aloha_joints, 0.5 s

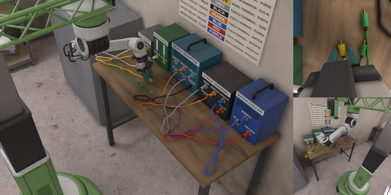R joints -85 54 102 86 -74 -71 73, 725 131 839, 8 -35 -93, -97 -23 0, 33. Torso joints 542. Base. Camera -205 -1037 2085, 45 58 -68, 78 -63 -2
[-1.479, 0.937, 1.781, 1.498, -1.300, -1.236, 1.274, 0.35, 0.542, 0.000, 0.000, 0.000]

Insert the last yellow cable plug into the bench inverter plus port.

[-1.481, 0.931, 1.781, 1.493, -1.299, -1.232, 1.281, 0.24, 0.542, 0.000, 0.000, 0.000]
